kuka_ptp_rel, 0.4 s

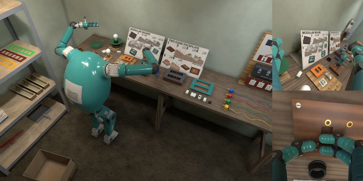R joints 75 72 -61 101 85 -83 -54, 490 -290 852, 1 2 -100, -18 98 2, 4, tips 0 -11 129, 12 10 130, -12 10 130. L joints 30 62 26 116 108 -54 88, 501 281 1193, 64 -76 -7, -70 -62 35, 126, tips 0 75 145, 12 -74 147, -12 -74 147. Torso joints 446. Base. Camera -862 -991 2171, 58 35 -73, 51 -86 0

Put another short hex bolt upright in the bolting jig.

R: PTP_REL {A1 -0.20, A2 -0.11, A3 -0.09, A4 -0.08, A5 -0.20, A6 0.21, A7 -0.02}
R: GRIP(5.8)
